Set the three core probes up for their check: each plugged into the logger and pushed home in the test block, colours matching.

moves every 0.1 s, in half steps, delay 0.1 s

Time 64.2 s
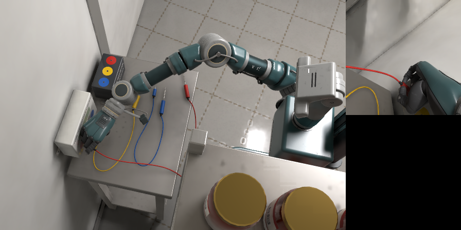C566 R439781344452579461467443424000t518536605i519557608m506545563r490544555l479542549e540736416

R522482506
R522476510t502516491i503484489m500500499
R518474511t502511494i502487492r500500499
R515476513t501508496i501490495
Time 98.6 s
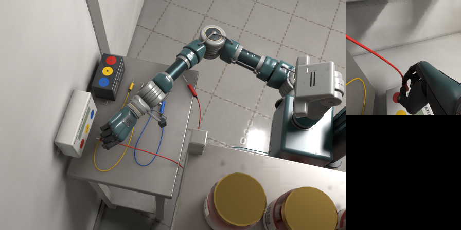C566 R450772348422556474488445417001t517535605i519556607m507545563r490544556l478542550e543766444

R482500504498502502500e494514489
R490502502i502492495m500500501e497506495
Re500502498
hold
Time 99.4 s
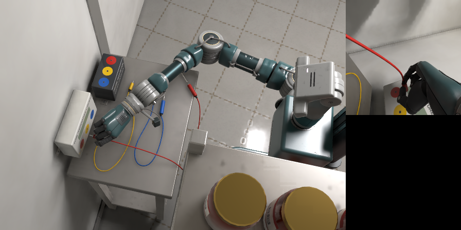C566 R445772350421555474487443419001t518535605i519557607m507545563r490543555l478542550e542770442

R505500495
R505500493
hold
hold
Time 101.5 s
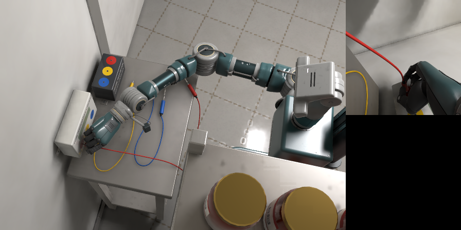C566 R437780346425559471486442420001t518535605i519557607m507545563r490543555l478542550e538775432

Rt502515492i503486491
R502500500t503520488i504482487r500500501
R500500500500498500500t504526482i506476481
R498500502t504525484i506477482
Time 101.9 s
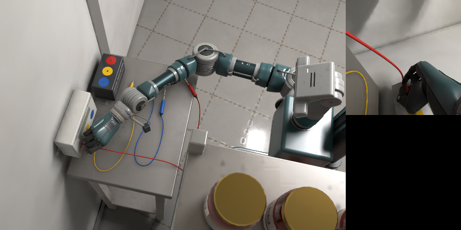C566 R437780345425559471486442420000t519536605i519557607m507545563r490543556l478542551e538775432

R498500502500496502500t504525484i506475481
R498498500t502519487i504483488r500500499
R496498501t502521484i505481485
Rt502522482i505480483
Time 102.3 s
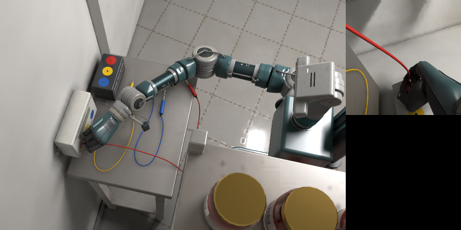C566 R436781346426559469488442419000t520541604i520551605m507546562r490543556l478542551e538778431

R496498503t503525480i506477482
hold
R498498500t503526479i506477480
Rt503528477i506476478
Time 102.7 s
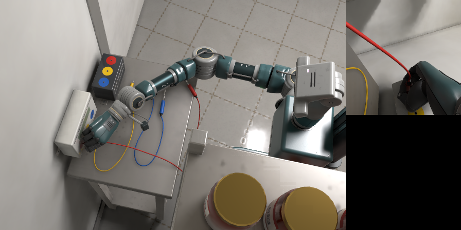C566 R436781346425559469488442419000t520541605i520550606m507546562r490543556l478542551e538778431

hold
hold
Rt504528476i507475477
Ri507475476
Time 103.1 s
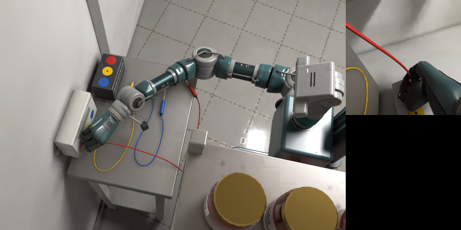C566 R436781346425559469488442419000t520542606i519551607m507546562r490543556l478542551e538778431

Rt502523482i505479483
Ri505480483m500499501r500500501
R498496500t502521484i505481485m500499502r500499501l501500501
R495496503t502522484
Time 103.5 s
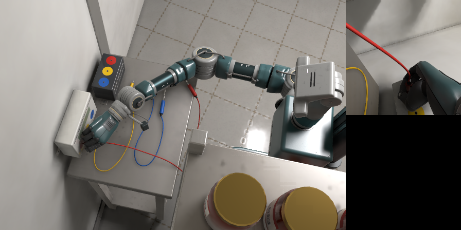C566 R436781346425559469488442419000t520542606i519550607m507545563r490543556l478542551e538778431

R493498506t502523482i505480483r500499501
R489498508t502524481i505479482
R484498511t503524480
R484498511500500500500t503525480i506478481
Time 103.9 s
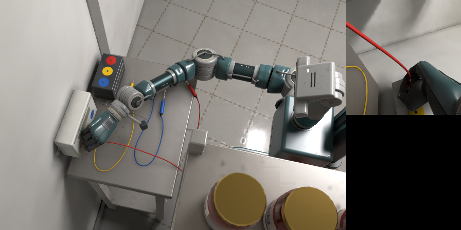C566 R435781347425559469489442419000t520542606i519550607m507545563r490542557l479542552e537779429

hold
Rr499501500
R487498509t502524481i505479482
hold
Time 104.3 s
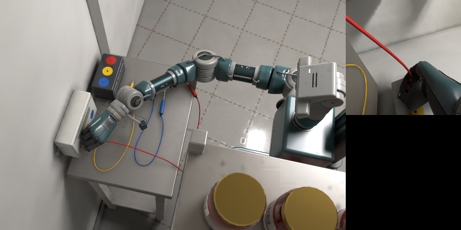C566 R435781347425558468490443419000t520542606i519550607m506545563r490542557l479542552e537781429

R489498508
R495498505t501516488i503486489m500500502r500499502l500499502
R500500500t499502496i500502497m500499507r500498506l500499503
R505500495t498489501i498513500m500499509r500499504l500498506
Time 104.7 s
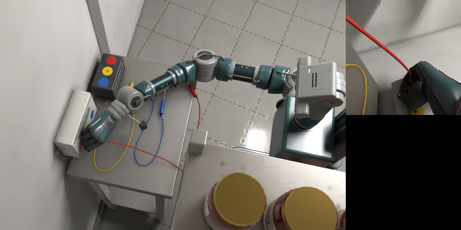C566 R435781347424558469490443419000t520542606i520550607m506545564r490542558l479541552e537780429

R509498494t498487502i498514501m500499509r500499506l500498506
Rt497487502i498512501m500500507
R507496493t499494500r500499503l500500504
R505498495t500499499i500501500l500500503
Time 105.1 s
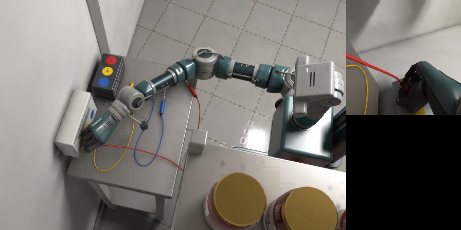C566 R435781347425558469489442419010t518530608i518564608m506543574r490540565l479539558e538779431

hold
Rt500501499l500500499
Rl500500499
hold
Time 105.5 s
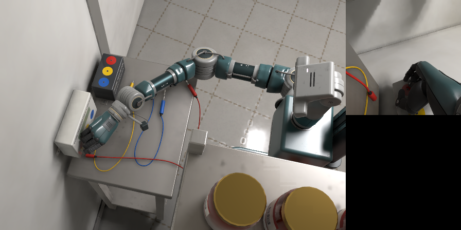C566 R436781346425559469489442419011t518529607i518566608m506544575r490540566l479539561e538779430

hold
R502498498
R502496498
hold
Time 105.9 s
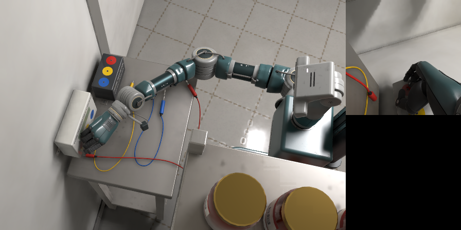C566 R436781346425559469489442419011t517529606i518565608m506544575r490540566l479539560e538779430

hold
hold
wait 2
R504496497500504500500
R505494495500510500500
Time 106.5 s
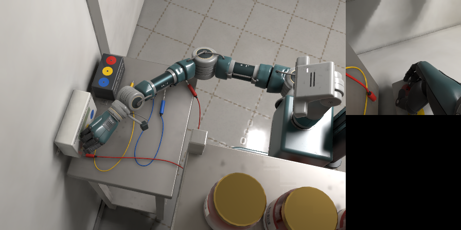C566 R436781346425559469488442419011t517529606i518565608m506544575r490540566l479539560e538779430

R507492494500512498500
R507494494500510498500
R505496495
hold
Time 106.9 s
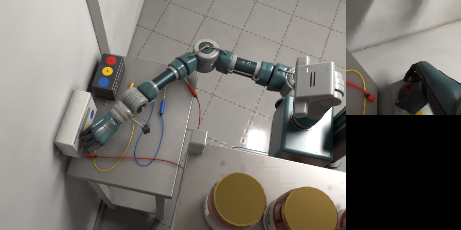C566 R436779346424559474482442420011t517529606i518565608m506544575r490540566l479539560e538770433

hold
hold
Rt500505500i500495500
hold
Ri501495500
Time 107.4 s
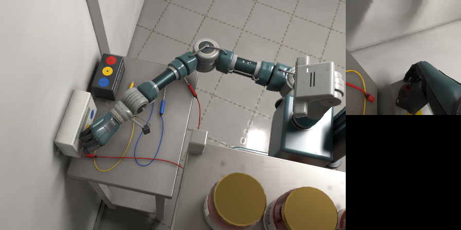C566 R436779346424560474482442420008t517531606i518563608m506544575r490540566l479539560e538769433

Ri501495500
Rt500501500i501495500
Rt500501500i500495500
Rt500503500i500495500
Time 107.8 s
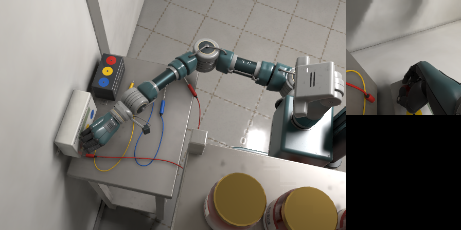C566 R436779346424560474482442420001t517534606i519557608m506544575r490540566l479539560e538769433

Rt500503500i500495500
Rt500503500
Rt500503500
Rt500503500
Rt500504500
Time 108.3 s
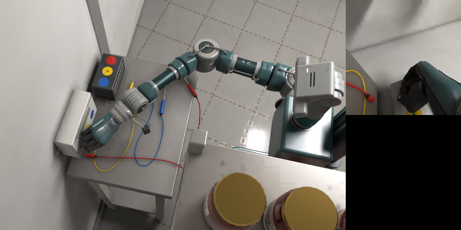C566 R436780346424560474482442420000t518538607i519552608m507544575r490540566l479539560e538769433

Rt500505500
Rt501502498i501496498m500500499l500500499
Ri501496498m500500497r500501498l500500498
R507500496t500500498i500498498m500500498r500500498
R511498496t500496500i499505500r500500499
R515498495t499491501i498513500m500500501r500500501l500500501
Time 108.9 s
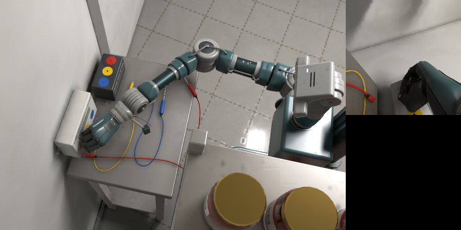C566 R436780346424560474482442420000t518539606i519551608m507544573r490540564l479539558e538769433

R521500494504498501500t500489501i498514500m500500502r500500502e503510505
R523504491512496500500e500508502
R520510490520492500500t500496500e498490498
R512516489529490500500e493484487
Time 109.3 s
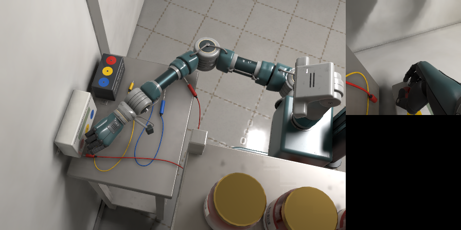C566 R440780345424561476483445418011t517529607i518565607m507544574r490540566l478539559e538770434

R502526491536486499500
R496530491542482498500
R490534492547482499500
R491532494545482499500
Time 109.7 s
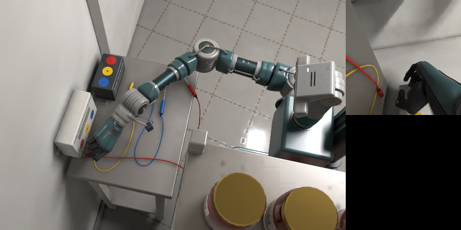C566 R440785344427566484492468406012t517528607i517566608m507544574r490540566l478539559e537767430

R493526495536486499500
R493518497527490501500
R495510497518492500500
R500506498510496500500
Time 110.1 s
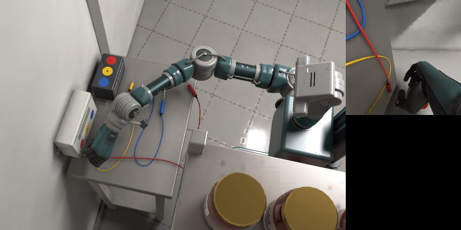C566 R438791344428569495503495400012t517528607i517566608m507544574r490540566l478539559e534765421

hold
hold
hold
hold
R498508498
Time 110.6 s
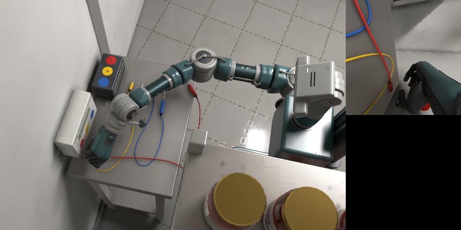C566 R437792344428569497504500400012t517528607i517566608m507544574r490540566l478539559e534764419

R494518499502500500500
R490530500
R488536500
R490534500
